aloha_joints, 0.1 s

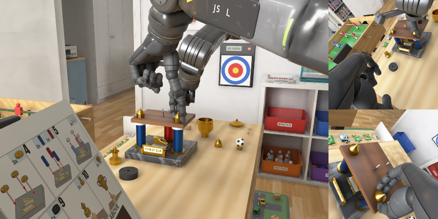R joints 121 33 -116 100 83 -104 143, 516 -245 884, 0 -1 -100, 14 -99 1, 18, tips 7 28 124, 24 62 125, 6 60 124, -10 43 56, -22 42 51. L joints 105 26 -76 76 104 -72 -7, 569 26 1000, -12 -7 -99, -49 87 0, 28, tips 16 -17 107, 16 -76 108, 6 -44 74, -10 -40 66, -21 -39 60. Torso joints 189. Base. Camera 596 604 1125, -4 -97 -25, -100 5 0
[1.833, 0.453, -1.323, 1.322, 1.824, -1.257, -0.126, 0.29, 0.016, -0.017, 0.107, 0.016, -0.076, 0.108, 0.006, -0.044, 0.074, -0.010, -0.040, 0.066, -0.021, -0.039, 0.060, 2.105, 0.570, -2.033, 1.740, 1.456, -1.811, 2.493, 0.19, 0.007, 0.028, 0.124, 0.024, 0.062, 0.125, 0.006, 0.060, 0.124, -0.010, 0.043, 0.056, -0.022, 0.042, 0.051, 0.189, 0.000, 0.000, 0.000]

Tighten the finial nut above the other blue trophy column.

[1.834, 0.454, -1.323, 1.326, 1.823, -1.256, -0.124, 0.29, 0.016, -0.017, 0.107, 0.016, -0.076, 0.108, 0.006, -0.044, 0.074, -0.010, -0.040, 0.066, -0.021, -0.039, 0.060, 2.125, 0.626, -2.035, 1.832, 1.361, -1.734, 2.330, 0.23, 0.010, 0.025, 0.124, 0.024, 0.066, 0.125, 0.006, 0.064, 0.124, -0.010, 0.042, 0.056, -0.021, 0.041, 0.051, 0.189, 0.000, 0.000, 0.000]
